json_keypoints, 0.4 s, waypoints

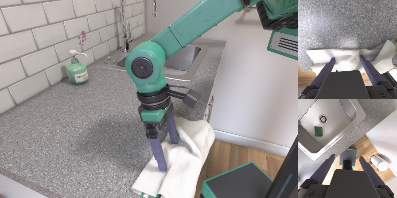R 447 53 1150, 0 0 -100, 0 -100 0, 80. L -49 586 926, -17 -17 -97, 71 -71 0, 79. Camera -337 748 1284, 79 -31 -53, -37 -93 -2
{"right": {"points": [447.0, 53.1, 1269.9, 446.8, 102.9, 1149.8, 446.8, 2.9, 1150.0]}, "left": {"points": [-28.3, 606.4, 1042.7, -13.8, 551.2, 926.1, -83.7, 621.4, 926.3]}}

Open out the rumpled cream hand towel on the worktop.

{"right": {"points": [447.2, 53.5, 1269.9, 447.0, 103.4, 1149.9, 447.1, 3.4, 1150.0]}, "left": {"points": [-35.6, 598.2, 1039.0, -25.7, 537.1, 924.9, -95.6, 607.3, 924.3]}}
